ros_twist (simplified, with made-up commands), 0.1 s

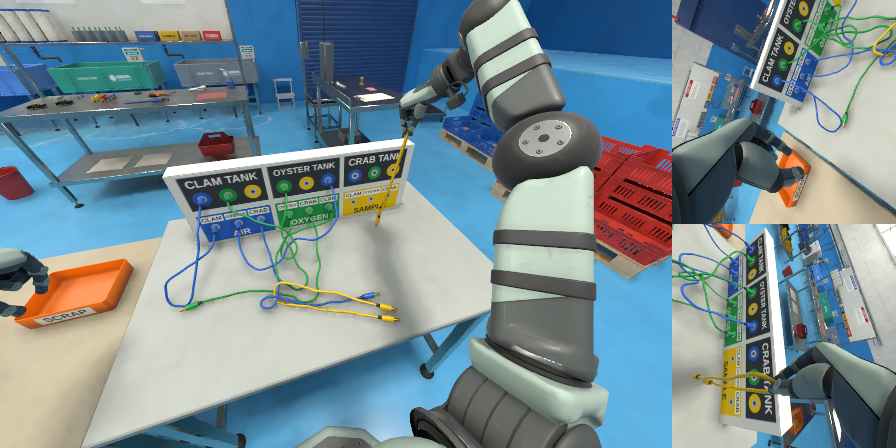R 560 -459 1172, 16 -20 -97, 86 51 3, 0, tips 12 35 106, 13 47 106, 5 38 53, -8 36 47. L 475 277 1079, 9 19 -98, -91 42 0, 10, tips 12 -23 104, 13 -55 105, 5 -37 63, -8 -34 55. Base. Head -27 41. Camera 129 -38 1369, 67 -34 -66, -45 -89 0

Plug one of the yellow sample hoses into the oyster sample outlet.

right_twist: {linear: {x: 0.000, y: 0.000, z: 0.000}, angular: {x: 0.00, y: 0.00, z: 0.00}}
right_gripper: {position: 0.000}
right_thumb: {thumb_x: 0.000, thumb_y: 0.000, thumb_z: 0.000}
right_index: {index_x: 0.000, index_y: 0.000, index_z: 0.000}
right_middle: {middle_x: 0.000, middle_y: 0.000, middle_z: 0.000}
right_ring: {ring_x: 0.000, ring_y: 0.000, ring_z: 0.000}
left_twist: {linear: {x: 0.000, y: 0.000, z: 0.000}, angular: {x: 0.00, y: 0.00, z: 0.00}}
left_gripper: {position: 0.010}
left_thumb: {thumb_x: 0.000, thumb_y: 0.000, thumb_z: 0.000}
left_index: {index_x: 0.000, index_y: 0.000, index_z: 0.000}
left_middle: {middle_x: 0.000, middle_y: 0.000, middle_z: 0.000}
left_ring: {ring_x: 0.000, ring_y: 0.000, ring_z: 0.000}
cmd_vel: {linear: {x: 0.000, y: 0.000}, angular: {z: 0.00}}
head: {pan: 0.00, tilt: 0.00}
